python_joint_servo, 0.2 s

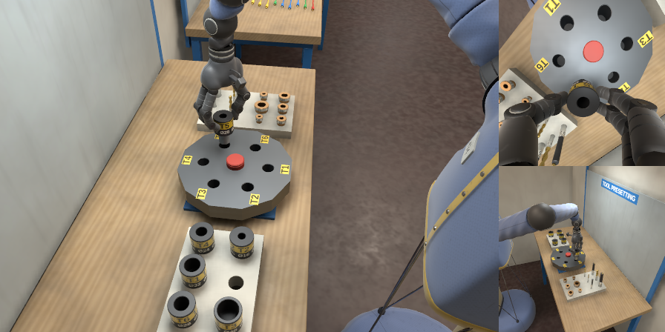R joints 124 32 -119 112 -69 21 111, 717 -144 164, 1 2 -100, 57 82 2, 44, tips 0 -34 176, 15 33 178, -15 33 178. Torso joints 615. Base. Camera 360 629 805, 25 -67 -70, -94 -34 0
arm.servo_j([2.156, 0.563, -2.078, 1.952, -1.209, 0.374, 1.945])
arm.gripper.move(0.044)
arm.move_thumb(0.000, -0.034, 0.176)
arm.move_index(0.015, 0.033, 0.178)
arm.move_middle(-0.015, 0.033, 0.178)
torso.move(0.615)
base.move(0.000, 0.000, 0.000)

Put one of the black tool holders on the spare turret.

arm.servo_j([2.153, 0.559, -2.075, 1.952, -1.208, 0.372, 1.949])
arm.gripper.move(0.029)
arm.move_thumb(0.000, -0.010, 0.168)
arm.move_index(0.015, 0.013, 0.172)
arm.move_middle(-0.015, 0.013, 0.172)
